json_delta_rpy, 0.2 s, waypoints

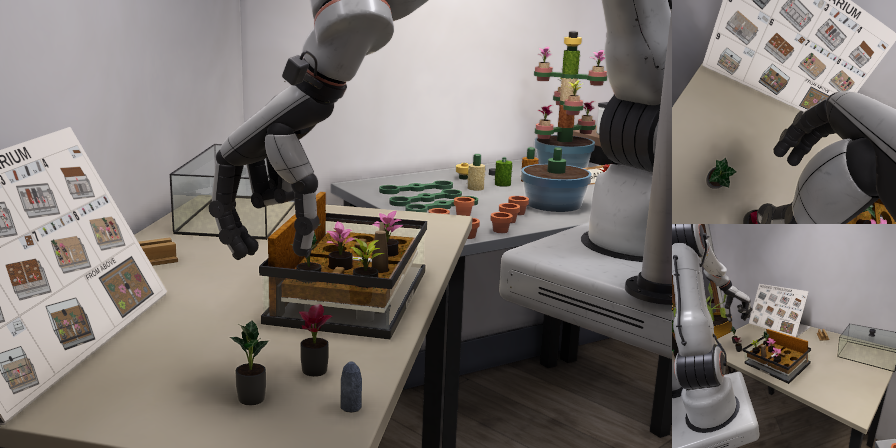R 242 565 186, -17 -1 -99, 93 34 -16, 62, tips 21 25 176, 34 108 178, 9 109 178, -14 57 94, -30 56 85. Base. Camera -567 1185 526, 71 -64 -30, -67 -74 0

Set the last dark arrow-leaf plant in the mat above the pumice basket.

{"arm": {"position": {"x": -16.8, "y": 35.2, "z": -19.7}, "rotation": {"roll": 0.1, "pitch": -5.4, "yaw": -5.4}, "grip": 0.45, "thumb": {"thumb_x": 0.0, "thumb_y": 0.1, "thumb_z": 0.0}, "index": {"index_x": 0.2, "index_y": 0.2, "index_z": 0.0}, "middle": {"middle_x": 0.0, "middle_y": 0.2, "middle_z": 0.0}, "ring": {"ring_x": -0.4, "ring_y": 0.2, "ring_z": 0.2}, "little": {"little_x": 0.4, "little_y": -0.3, "little_z": 0.0}}, "base": {"forward": 0.1, "left": -0.1, "turn_left": 0.0}}
